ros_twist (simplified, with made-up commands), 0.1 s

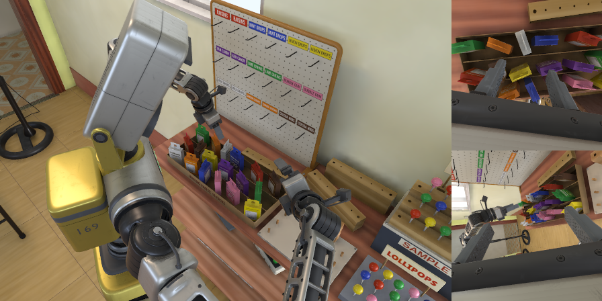R 405 -125 355, 23 85 -47, 26 -52 -81, 110. L 369 301 198, 30 3 -95, 10 -100 0, 63. Base. Camera 62 -569 1002, 26 66 -70, 92 -38 -1

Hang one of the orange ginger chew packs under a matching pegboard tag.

right_twist: {linear: {x: 0.000, y: 0.000, z: 0.000}, angular: {x: 0.00, y: 0.00, z: 0.00}}
right_gripper: {position: 0.110}
left_twist: {linear: {x: 0.062, y: 0.188, z: -0.193}, angular: {x: 0.04, y: -0.43, z: -0.21}}
left_gripper: {position: 0.063}
cmd_vel: {linear: {x: 0.000, y: 0.000}, angular: {z: 0.00}}
